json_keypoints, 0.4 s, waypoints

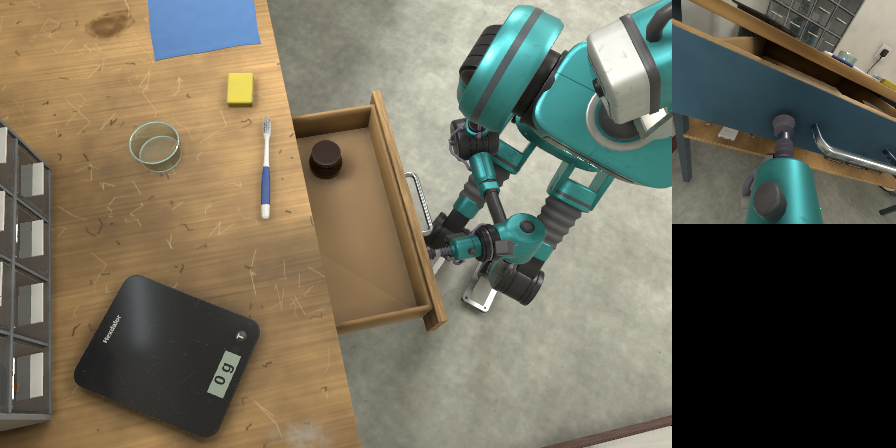R 341 -130 23, 71 -71 0, -56 -57 60, 40. Camera 676 -145 846, -33 -17 -93, -54 84 4
{"arm": {"points": [256.0, -44.9, 22.9, 358.0, -112.6, 4.8, 324.1, -146.7, 40.7]}}

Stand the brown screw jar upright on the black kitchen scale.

{"arm": {"points": [256.5, -45.2, 123.7, 358.5, -113.0, 106.8, 324.3, -146.8, 142.6]}}
